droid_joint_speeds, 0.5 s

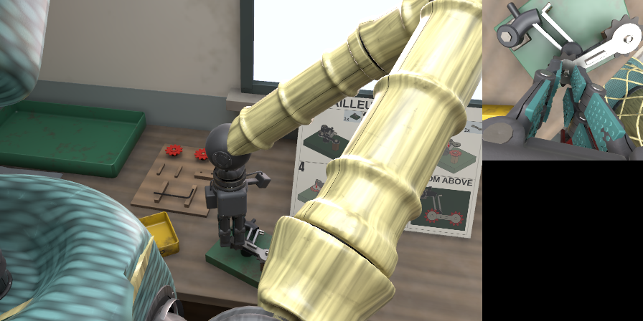R joints 123 28 37 126 -83 -46 -25, 565 -111 95, 0 0 -100, -96 -29 0, 15. Torso joints 663. Camera -182 -251 897, 77 12 -62, 15 -99 -1

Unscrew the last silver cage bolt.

[0.07, -0.09, -0.11, -0.05, 0.10, 0.12, 1.96, 0.87, 0.000]
